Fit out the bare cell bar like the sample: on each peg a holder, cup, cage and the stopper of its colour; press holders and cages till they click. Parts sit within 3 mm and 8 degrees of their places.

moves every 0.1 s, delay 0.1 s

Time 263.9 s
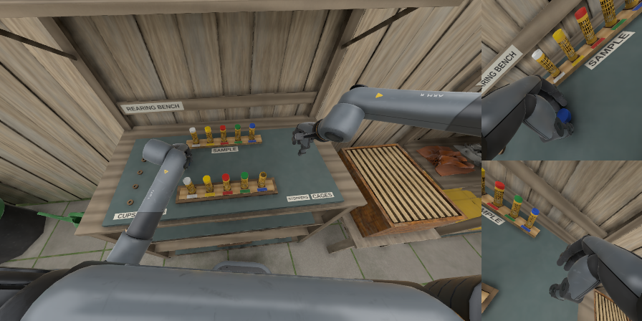C553 R553613350499600499497500600038t517519624i526574625m506574625r487540566e616530271 L440646357500600500500500400035t517479623i526428625m506428624r487460567e422620248 E503553

hold
Lt500495500i499506500m500505500
L500499500
Li499506500m500505500
Lt500496500i499506500m500505500
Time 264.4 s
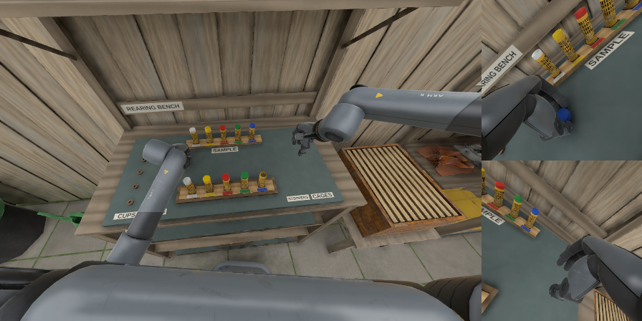C553 R553613350499600499497500600038t517519624i526574625m506574625r487540566e616530271 L440646357500600500500500400026t517475623i525433625m506432624r487460567e422620248 E503553

Lt500496500i499506500m500505500
Lt500501500m500505500
Lt500498499i500503499m500500499r500500499
Lt501493498i500503498m500501499r500500498
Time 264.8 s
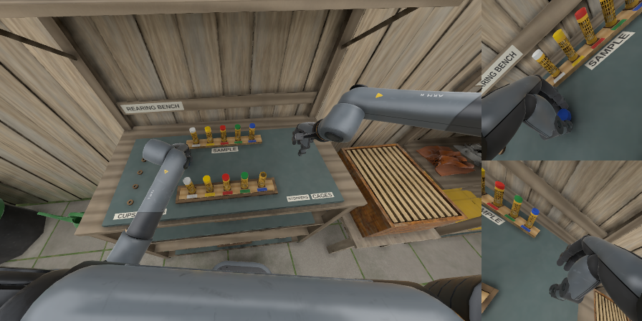C553 R553613350499600499497500600038t517519624i526574625m506574625r487540566e616530271 L440646357500600500500500400022t517475624i525437625m506437625r487460567e422620248 E503553

Lt501488497i500504498m500502498r500500497
Lm500503499r500500497
L500495500t501491498r500500497
L501486499r500500497
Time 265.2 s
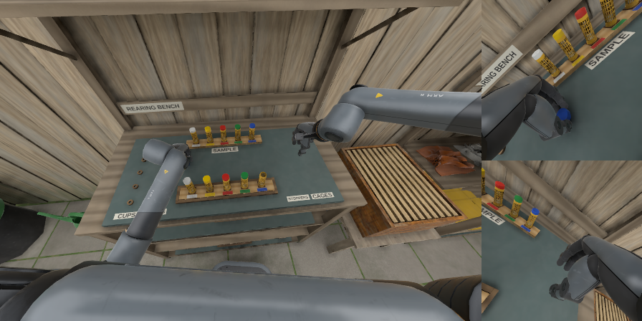C553 R553613350499600499497500600038t517519624i526574625m506574625r487540566e616530271 L440646357500600500500500400020t517473623i525437625m506436624r487460564e422620248 E503553

L507475498r500500497
L515467495r500500497
L526463492
L537465489r500499497
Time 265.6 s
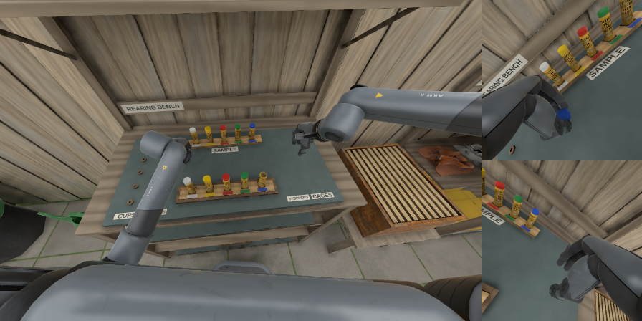C553 R553613350499600499497500600038t517519624i526574625m506574625r487540566e616530271 L444634356500600500500500400020t517473623i525437625m506436624r487460560e422620250 E503553

L544471486
L548476484
L550481484r500499499
L552485484e518500513
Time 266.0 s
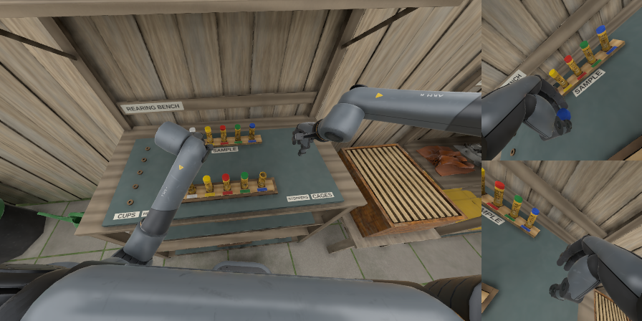C553 R553613350499600499497500600038t517519624i526574625m506574625r487540566e616530271 L463622349500600500501500400020t517473623i525437625m506436624r487459558e429621255 E503553

L553488483e509497517
Re498496501 L553491483499500499500e508496519
L553494483e508495522
L553495483e509492525
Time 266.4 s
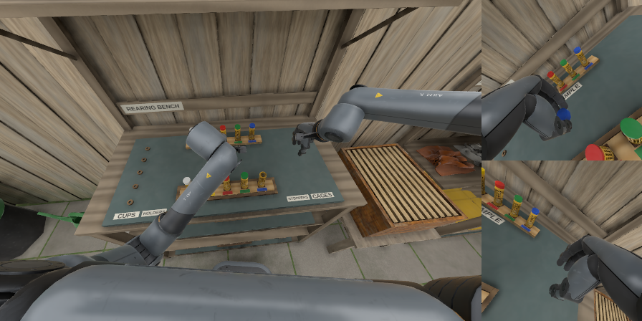C553 R553613350499600500497500600038t517519624i526574625m506574625r487540566e616529271 L486617342501600500501500400020t517473623i525437625m506436624r487458557e434620262 E503553

L553497483e507489529
L553499483e511488529
L549502485e513488527
L542503487500500499500e512487525
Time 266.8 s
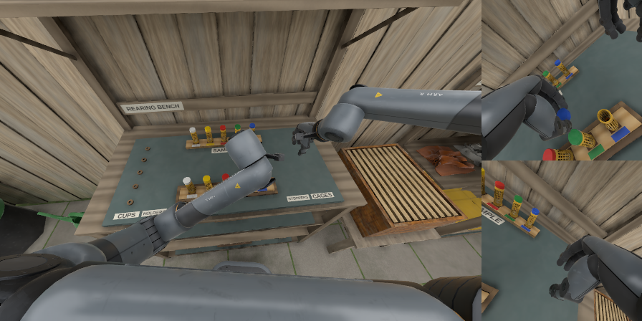C553 R553613350499600499497500600038t517519624i526574625m506574625r487540566e616528271 L509616334500600500501500400020t517473623i525437625m506436624r487458557e438615274 E503553

L532505490e507487522
L522507493e503489517
L512506496e500493510
L505503498e500497504
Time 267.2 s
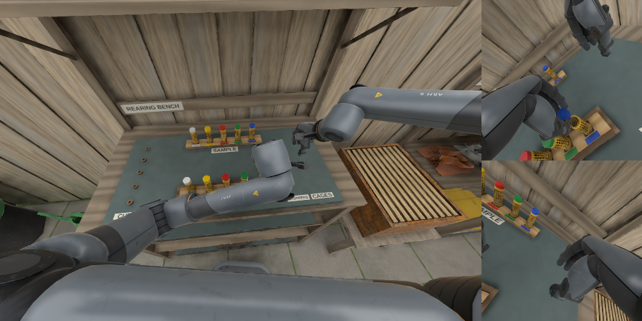C553 R553613350499600499497500600038t517519624i526574625m506574625r487540566e616528271 L521619330500600500501500400020t517473623i525437625m506436624r487458557e442610283 E503553

hold
hold
hold
L499501498
L498503497
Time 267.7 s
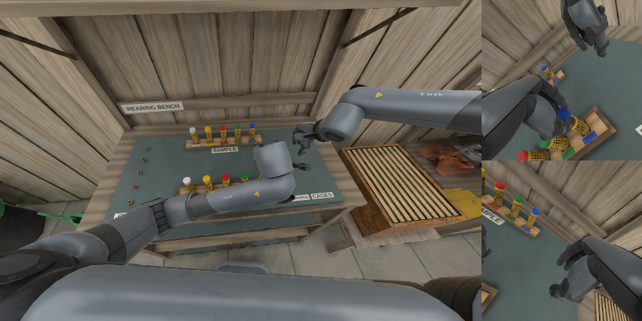C553 R553613350499600499497500600038t517519624i526574625m506574625r487540566e616528271 L522619330501600500501500400020t517473623i525437625m506436624r487458557e442609284 E503553

L499506497
L500507499
L500507500500500501500
L500507500
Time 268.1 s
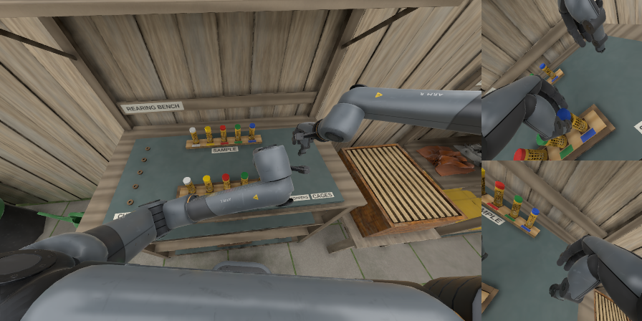C553 R553613350499600499497500600038t517519624i526574625m506574625r487540566e616528271 L522622329501600500501500400020t517473623i525437625m506436624r487458557e441610283 E503553

L500507500
L500507500
L499506500500503500500
L499506500500505500500
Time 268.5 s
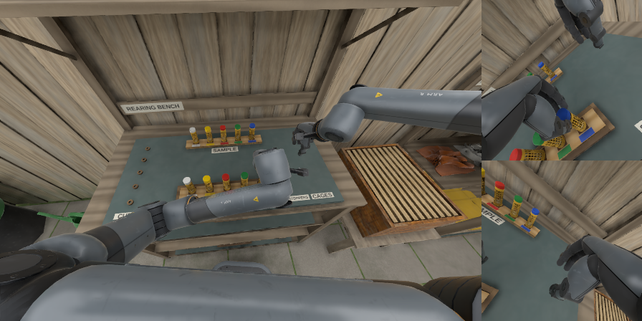C553 R553613350499600500497500600038t517519624i526574625m506574625r487540566e616528271 L522624329500600500500500400020t517473623i525437624m506436624r487458557e440611283 E503553

L499504500499501500500
L500501500499496500500
L500501500
hold
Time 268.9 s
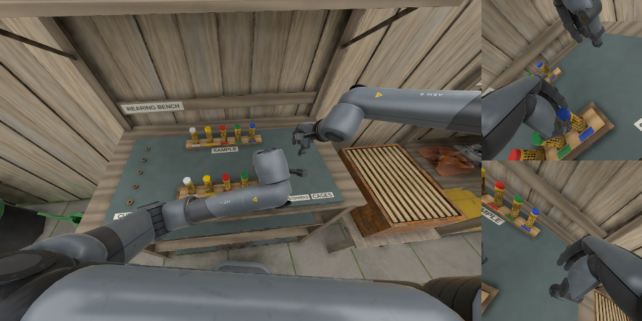C553 R553613350499600499497500600038t517519624i526574625m506574625r487540566e616528271 L522625329500600499500499400020t516473623i525437624m506436624r487458557e440611282 E503553

hold
L499500500500499500500t501494499i500504499r500499499
R500500500 Lt500498500i500501500m500501500r500499500
L500500500500499500500t500501500i500499500m500499500r500501500
L500499500t500501500r500501501
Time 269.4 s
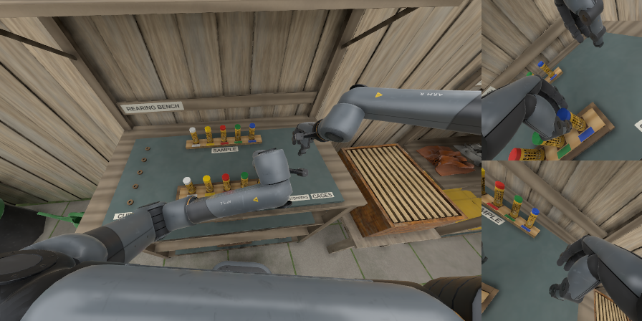C553 R553613350499600499497500600038t517519624i526574625m506574625r487540566e616528271 L522625329500600500501500400021t516473623i525437625m506436624r486457557e440611282 E503553

L500494500t500502500i500498500m500498500
L500488499t500502500i500497500m500497500
L500487494t500505500i501493500m500493500r500500501
L500489488i501492500m500493500r500501505
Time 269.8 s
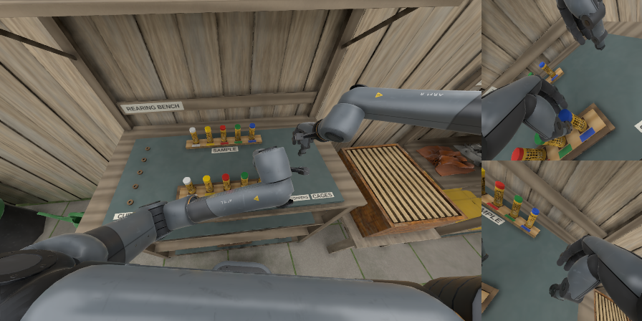C553 R553613350499600499497500600038t517519624i526574625m506574625r487540566e616528271 L522622329501600499502499400025t516475623i525434625m506434624r487458557e441611283 E503553

L500495484r500502506
L500500484t501502500r500501506e499502497
L500505490r500500504e497501498
L500508497r500500503
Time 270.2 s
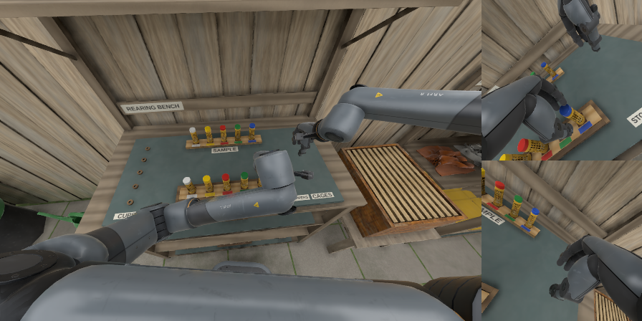C553 R553613350499600499497500600038t517519624i526574625m506574625r487540566e616528271 L522620323501600500502500400037t516480623i526426625m506427624r487460563e442611282 E503553

L499511500500502500500
L499513500500504500500
L498514500499506501500m500498501
L498515500498507501500
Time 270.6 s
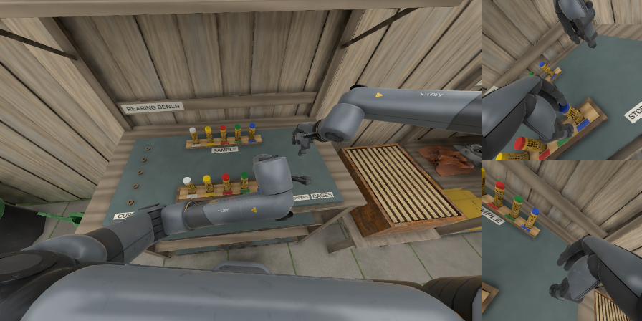C553 R553613350499600500497500600038t517519624i526574625m506574625r487540566e616529271 L522622322501600501499501400037t517480623i526427624m506428623r487460566e439612281 E503553

L500516500497500501500m500497502
L502514500497493501500i500499501
L502507500496493502500m500496502
L501498500m500496502
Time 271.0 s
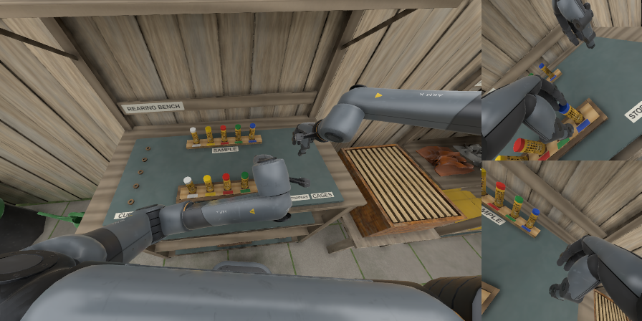C553 R553613350499600500497500600038t517519624i526574625m506574625r487540566e616529272 L522623323502600503499503400037t517480623i526427624m506428623r487460566e439612281 E503553

L500489501m500497502
L500480501
L500476499m500501500
L500479499i500501500m500502499e522508485
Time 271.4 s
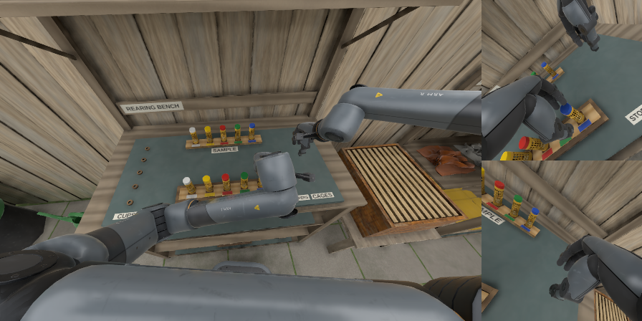C553 R553613349499600499497501600038t517519624i526574625m506574625r487540566e616528270 L522618322500600500502500400039t517480623i526425625m506424626r487460566e443611281 E503553

L500488500e521512478
hold
L500500500
hold
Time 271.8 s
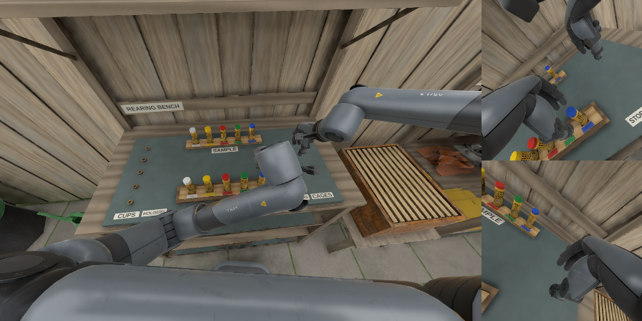C553 R553613350498600500497500600038t517519624i526574625m506574625r487540566e616528271 L522612322500600499502499400038t517480623i526426625m506426625r487460566e449614277 E503553

hold
hold
Rt500495500i501505500m500505500 L490499504t500506501i501494500m500495500
Rt500489500i501511500m500511500 L479498510t500511501i501489500m500489500
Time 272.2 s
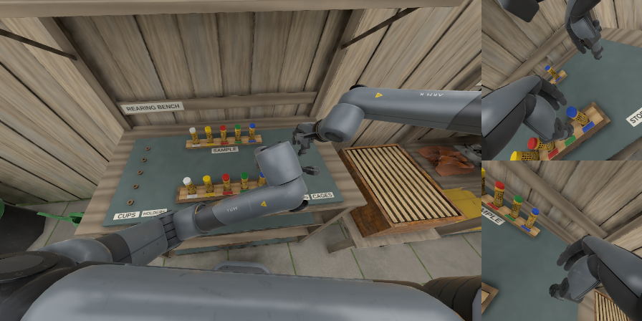C553 R553613350499600499497500600038t517519624i526574625m506574625r487540566e616528271 L522612322500600499502499400038t517480623i526426625m506426625r487460566e450614277 E503553

Rt500485500i501516500m500515500 L467497516t500516500i502484500m500485500
Rt500483500i502517500m500517500 L459495520t500517500i502483500m500483500e467498503
Rt500482500i502517500m500517500 L455492521500501499500t500518499i502483499m500483499e465496503
Rt500483498i501513499m500517500 L453489522t500517498i501485499m500483500e464494502
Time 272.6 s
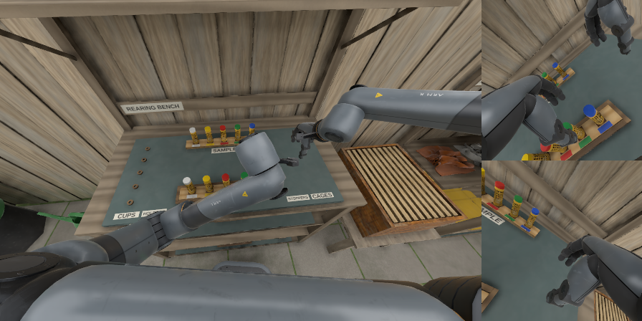C553 R553613350498600499497500600069t517505624i528590625m506590625r487540566e616528271 L509611328500600499502499400070t517496624i528410625m506410625r487460566e440614277 E503553

Ri501510498 L453488522i501490499e466493500
Rt500495498 L453487521m500494500
L452488520500501501500
L452488519
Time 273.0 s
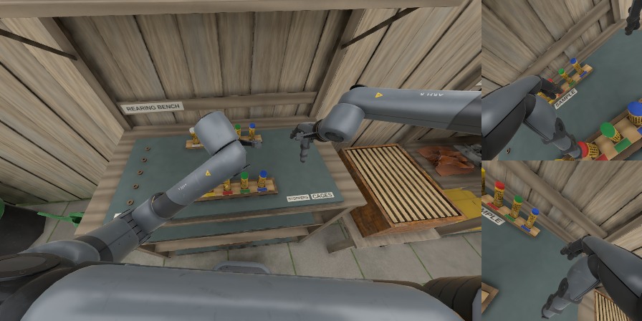C553 R553613350498600500497500600096t517488622i529606624m506606625r487540566e616528271 L489606338501600499501499400096t517512622i529394624m506393625r487460566e425611277 E503553

Rt500499500 L452489518
L452490516501500500500
L456493513
L462495510
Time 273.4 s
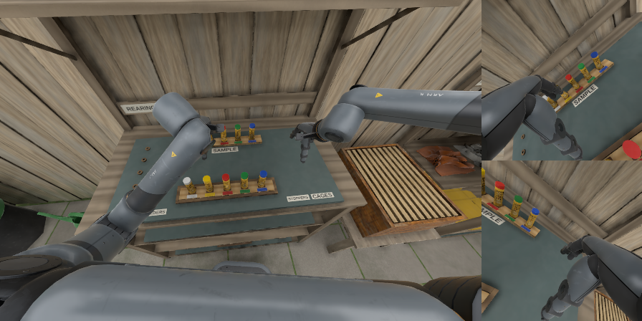C553 R553613350498600499497500600096t517487622i529606623m506607625r487540566e616528271 L468602346501600499499499400096t517513622i529396624m506393625r487460566e416610273 E503553

L471497507
L479499505
L489499502
hold
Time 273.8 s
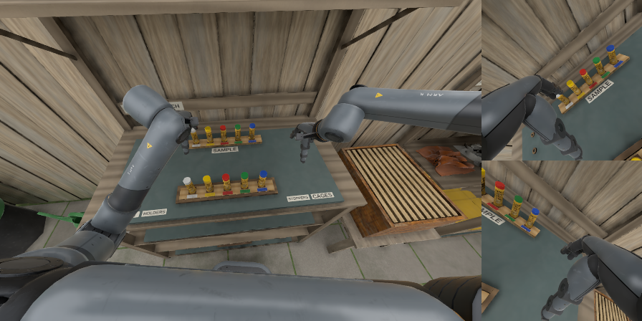C553 R553613350499600499497500600096t517487622i529606623m506607625r487540566e616528271 L455600350501600500499500400096t517513622i529396624m506393625r487460566e411609270 E503553

L500500500
hold
L500500500500501500500
hold
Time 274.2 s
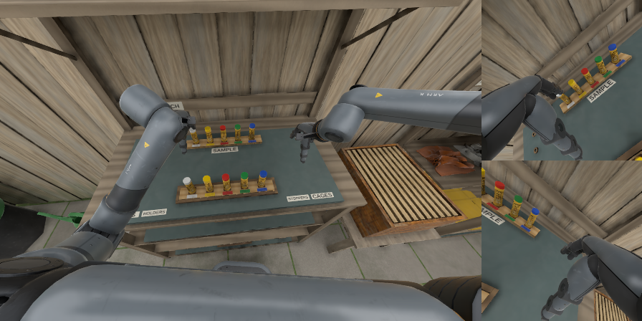C553 R553613350499600499497500600096t517487622i529606623m506607625r487540566e616528271 L454600350501600500499500400096t517513622i529396624m506393625r487460566e411609270 E503553

hold
hold
hold
hold
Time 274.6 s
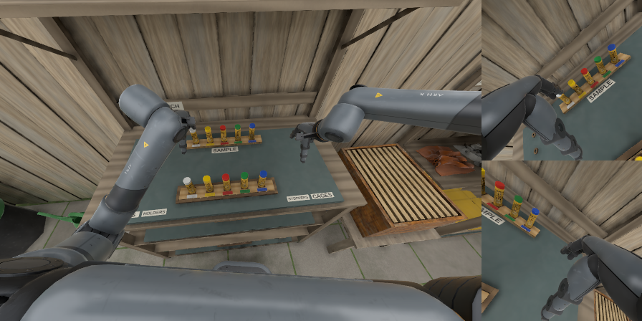C553 R553613350499600499497500600096t517487622i529606623m506607625r487540566e616528271 L454600350501600500499500400096t517513622i529396624m506393625r487460566e411609270 E503553

hold
hold
hold
hold
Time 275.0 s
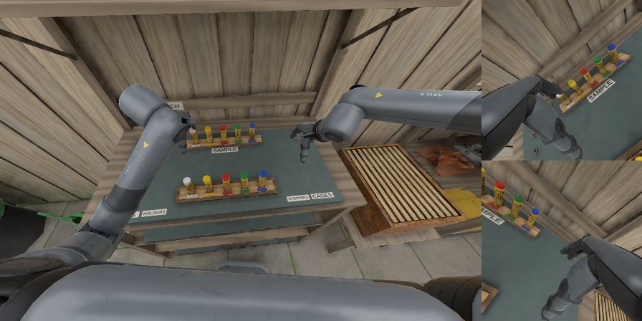C553 R553613350499600499497500600096t517487622i529606623m506607625r487540566e616528271 L454600350501600500499500400096t517513622i529396624m506393625r487460566e411609270 E503553

done
